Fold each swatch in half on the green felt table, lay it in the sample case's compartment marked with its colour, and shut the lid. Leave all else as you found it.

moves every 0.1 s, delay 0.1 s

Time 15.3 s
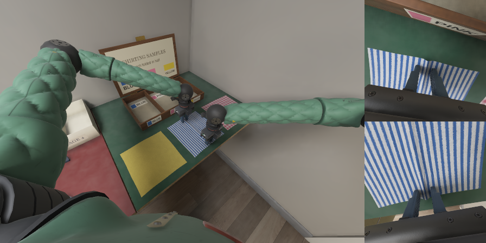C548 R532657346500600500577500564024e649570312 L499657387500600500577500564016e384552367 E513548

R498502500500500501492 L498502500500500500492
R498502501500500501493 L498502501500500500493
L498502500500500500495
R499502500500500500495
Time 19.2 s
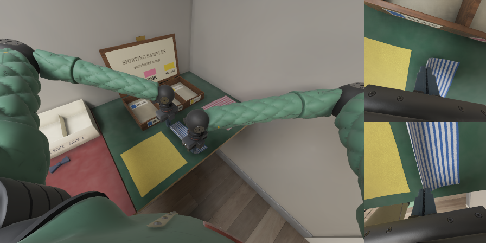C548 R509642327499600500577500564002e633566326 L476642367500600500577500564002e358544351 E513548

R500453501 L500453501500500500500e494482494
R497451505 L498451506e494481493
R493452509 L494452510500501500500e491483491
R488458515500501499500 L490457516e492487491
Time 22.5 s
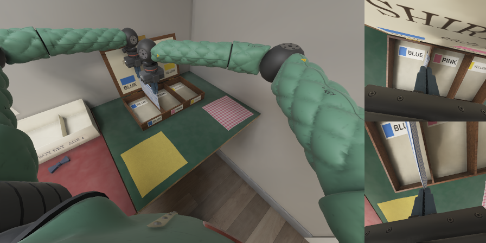C549 R459612396500600500579500561002e576549348 L427612437500600500580500560002e347537340 E513548

R500522498e493515501 L500522498501499499500e506509507
R499530497500501501500e492519501 L499530497e505510506
R496533494 L495532494
R491530491 L491530491
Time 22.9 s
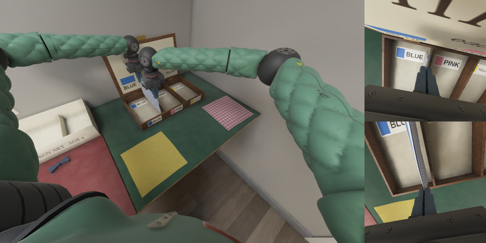C549 R458623395500600500580500560002e575555348 L426623437501600500579499561002e347541340 E513548

R486526487 L486526487
R483524485 L483523484
R482522484 L481522484
R482521484 L482521484
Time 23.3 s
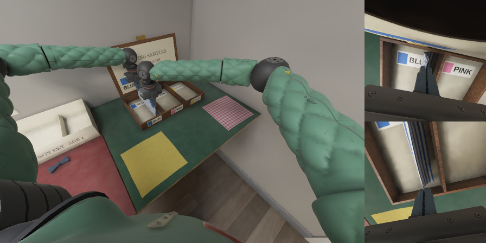C549 R452635390500600500580500560002e570561349 L420635432501600501579499561002e341546335 E513548

R483520485 L483520485e494508494
R484519486 L485518486
R485518486 L485517487
R486515487 L486516487
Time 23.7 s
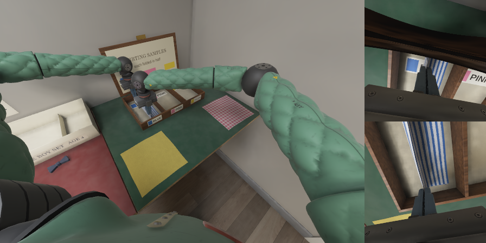C549 R445643385500600500580500560002e564566349 L413643426501600501579499561002e337548330 E513548

R490511490 L489511490
R494507493500500500516 L494506493500500500516
hold
hold
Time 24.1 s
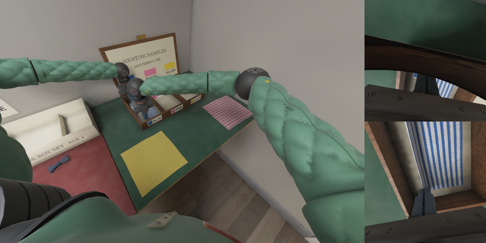C548 R441648381500600500580500560002e561569349 L409648423501600501579499561002e335550328 E513548

R501498499 L501498499
R500498499
hold
L500498499
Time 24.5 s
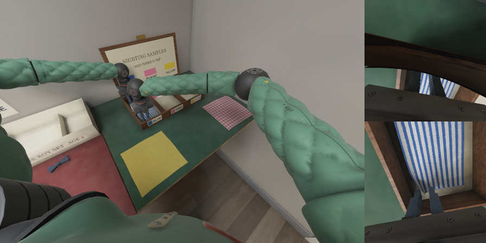C548 R441648381500600500580500560018e561569349 L409648423501600500579499561018e335550328 E513548

hold
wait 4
R501498498 L501498498
hold
hold
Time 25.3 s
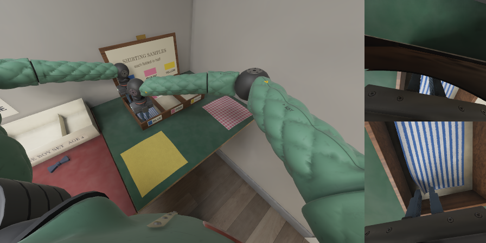C548 R441648381500600500580500560018e561568349 L409648423501600500579499561018e335550328 E513548

R500496499 L500495498500500501500e506497508
R500492498501499500500 L500491498
R499483497 L499481498
R499475496 L499474496
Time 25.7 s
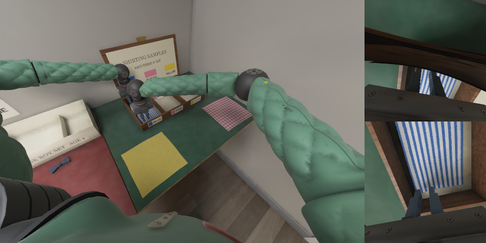C548 R440649381500600500579500561018e561568349 L409649422500600500579500561018e334550327 E513548

R500464495 L500463495499499501500
R504461491500500500516 L503461490499500501516
R509465480 L509464480500500500500e497492495
R514473470 L514473470e494493491
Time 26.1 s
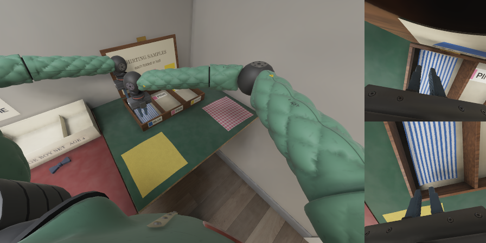C549 R441634378500600500579500561018e565560349 L409634420499600500579500561032e331547323 E513548

R518485461 L517484461
R519493456 L520493456
R520499453 L520499453
R521501452 L521502452
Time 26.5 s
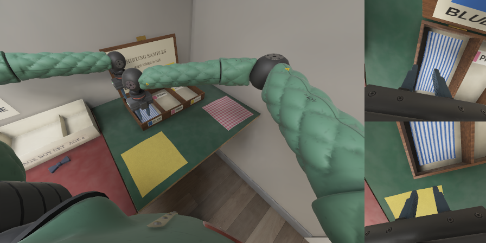C548 R448628362500600501579500561034e574556349 L416628403500600500579500561034e326546317 E513548

R521502452 L521502452e496502494
R521503452 L521502452e498501496
R521503452 L521501453
R521503452 L521502452
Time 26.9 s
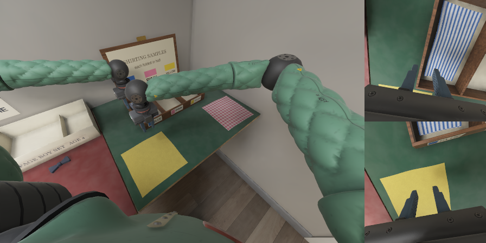C548 R457629342500600501579500561034e583557348 L425629383499600500579500561034e324547312 E513548

R521503453 L520503453
R520505453 L520505453
R521508453 L521508453e501502503
R520512456 L520512456e504501507
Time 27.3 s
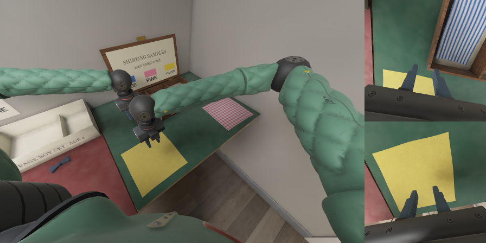C548 R466631322500600501579500561034e588559347 L433631363500600500579500561034e323549312 E513548

R519515458 L519514458
R517515461 L518515460
R513512470 L513512470
R508507480 L508507480
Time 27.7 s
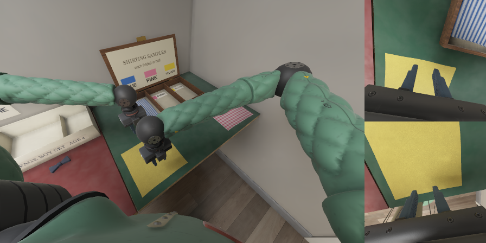C548 R473638305500600500579500561034e589564346 L441638346499600500579500561034e324551315 E513548

R504503490 L504503490
L502500496
R501499498
hold
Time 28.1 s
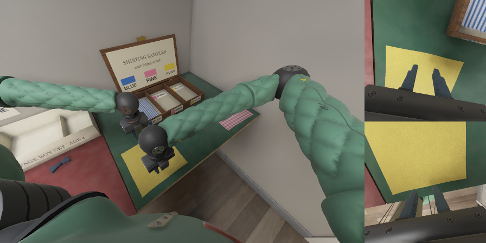C548 R475640301500600500579500561034e589565346 L442640343500600500579500561034e325551316 E513548

hold
hold
R501508499 L501507498
R502518498500499500500 L502518498
R504529498 L503529497e508507512
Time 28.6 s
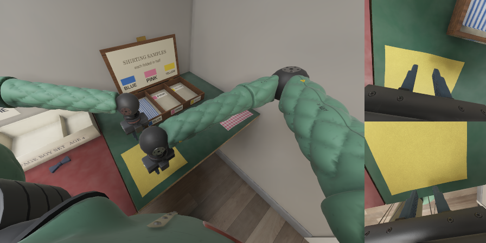C548 R475644301500600500579500562034e590567346 L443644343500600500579500561034e326553317 E513548

R505534499500499500500e503513499 L503534497500499500500e509508513
R504529498e502519497 L502530497e507508510
R501521498 L501521498
R501513498 L501512499
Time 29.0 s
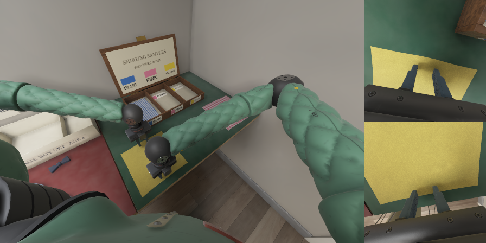C548 R476656301500600500578500562034e590575345 L443656342500600499578501562034e329556321 E513548

R501507498 L501506498
hold
R500501499500500500490 L501501499500500500490
hold
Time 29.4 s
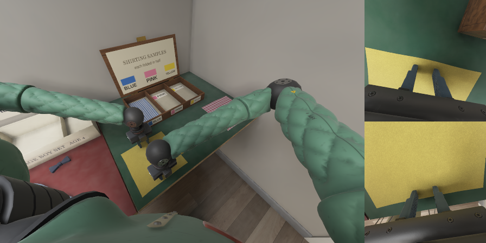C548 R476658301500600500578500562034e590576345 L443658342500600500578500562034e329556322 E513548

R500501500500500500490 L500501500500500500490
R500501500500500500490 L499501500500500500490
R499501501500500500490 L499501500500500500490
R499501501500500500493 L499501500500500500493
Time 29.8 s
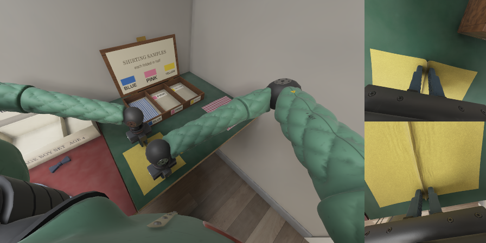C548 R476658302500600500578500562015e589576345 L443658343500600500578500562015e328556322 E513548

R499501501500500500493 L499501501500500500493
hold
R500501501501500500495 L499501501500500500495
hold
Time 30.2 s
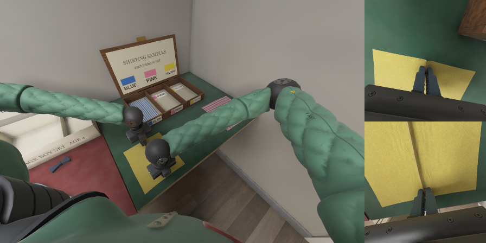C548 R475658302500600500578500563002e589576345 L443658343500600500578500562002e328556321 E513548

R500501500500500500500
hold
hold
R501496500 L500496499
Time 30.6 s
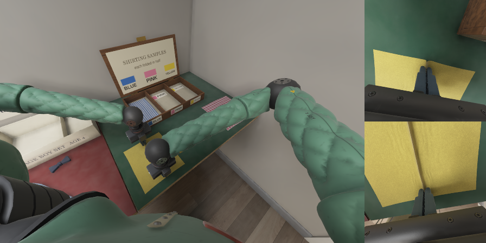C548 R475658302500600500578500563002e589576346 L443658343500600499578500562002e328556321 E513548

R501490499 L501489499
R501478498 L502478498
R502468497 L502468497
R502461497 L501460497
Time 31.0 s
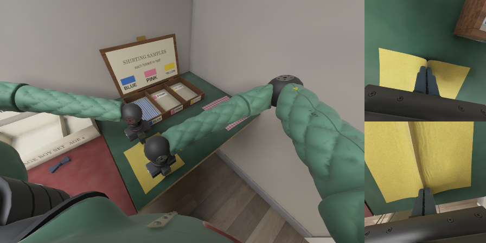C548 R476650301500600500578500563002e590571345 L443650343500600500578500562002e327554318 E513548

R501456498 L501456498e496486492
R501456499 L501456499e498484494
R502459500 L503459501
R506473504 L507472504
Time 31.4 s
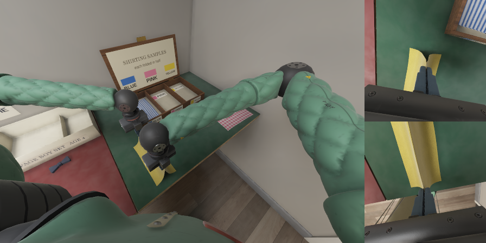C548 R476632302500600500578500563002e591559346 L443632343500600500578500562002e324549315 E513548

R511488507 L511488507
R517506512 L517506512
R521520515 L521519515
R523527517 L523526517
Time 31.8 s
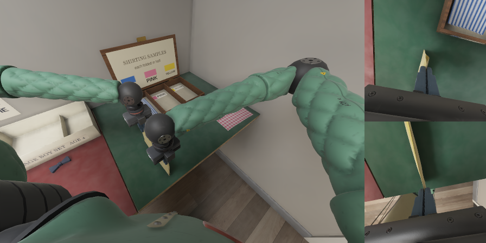C548 R482634307500600500578500563002e600559344 L450633348500600499578500562002e331547324 E513548

R523527517 L523527517501500500500e527503533
R522526516 L522526515
R522525515 L522525515
R522524515 L521524515
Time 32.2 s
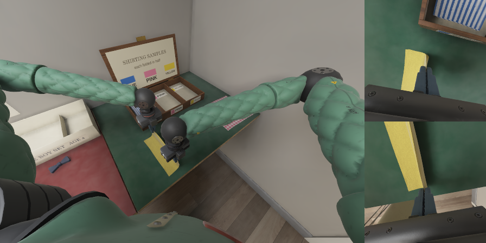C548 R492645314500600500578500563002e611565338 L459645355500600500578500562002e342549337 E513548

R520522514 L520521515
R516518511 L517517512
R511512507 L512511507
R506505503 L505505502
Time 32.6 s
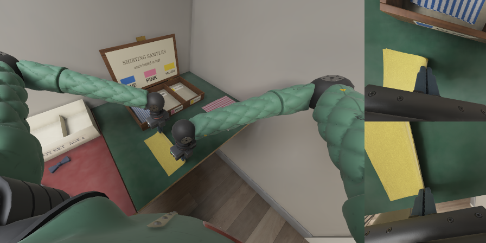C548 R498653319500600500578500563002e618568334 L465653361500600500578500562002e349553344 E513548

hold
L500498499
hold
R501498500 L502497500
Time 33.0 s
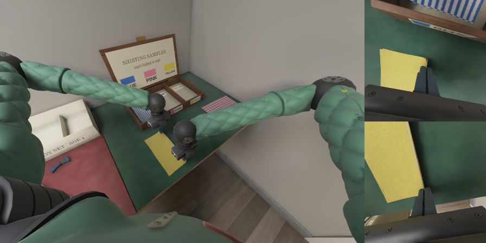C548 R499654320500600500578500563002e619568334 L466654361500600500578500562002e350553345 E513548

R502492500 L503491500e504495503
R503483501 L503483500e503491502
R504470502 L504470501e501488500
R506461502 L506460503e501484500
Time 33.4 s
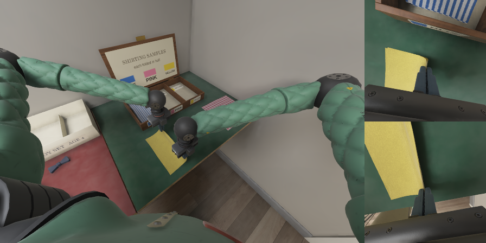C548 R499647321500600500578500563002e620563334 L467647362500600500578500562002e350549344 E513548

R507454504 L508454505e503482501
R508453507 L509452508e505481502
R510455513 L510454514e508482504
R511457520 L511457520e510484506
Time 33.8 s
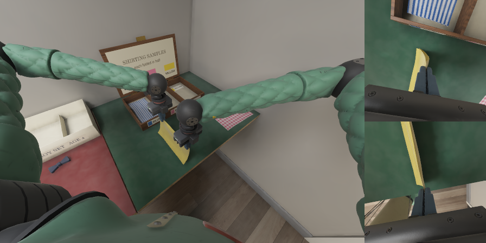C548 R503628325500600500578500563002e626550331 L470627366500600500578500562002e351540345 E513548

R512459528500501500500 L513459528e515483509
R512464534 L513463534
R511473539 L511474539
R509482544e503494497 L509482544
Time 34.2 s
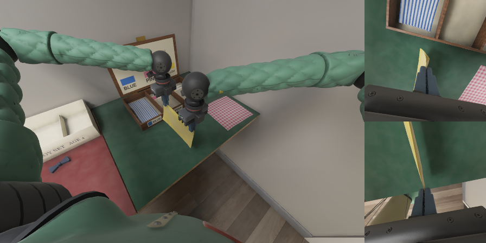C548 R507613339500600500578500562002e631541327 L475613381500600500578500562002e355534348 E513548

R507491548e500498500 L507491548
R506495550e498501502 L506495551
R506497552e495505504 L507496553e526501518
R507496552e492506506 L507495552e527501518
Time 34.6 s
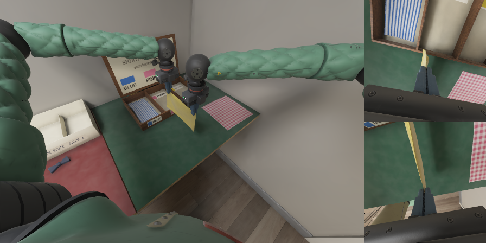C548 R510610361500600500579500562002e630540327 L478610403500600499578500562002e364533353 E513548

R507497551e490506507 L507496551501501501500e528501518
R506497551e487506509 L507496551e531504519
R506497551501501500500e485506510 L507496551e532506519
R506497551e483507511 L507497551e532508518
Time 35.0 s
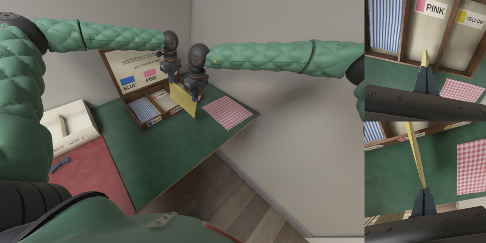C548 R512609384500600499579500561002e625541330 L480609425499600499579501562002e374533359 E513548

R507497550e482508511 L507498550e536508519
R508498548e481508511 L508499548e538509519
R510499549e480509512 L510499549e543511520
R509501546e479510512 L511500547501500500500e545511519
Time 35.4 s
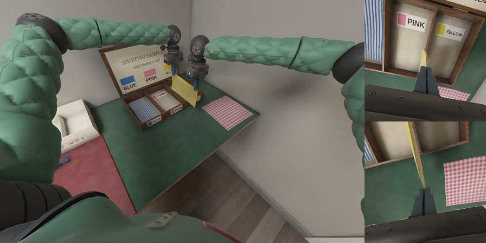C549 R516609405500600499579500561002e619542333 L483609447499600499579501562002e387534365 E513548

R510501546e476510513 L511500547
R510501545e473511514 L511501545
R510501547501503500500e471512514 L511501546
R509501546501507500500e467511515 L510500546
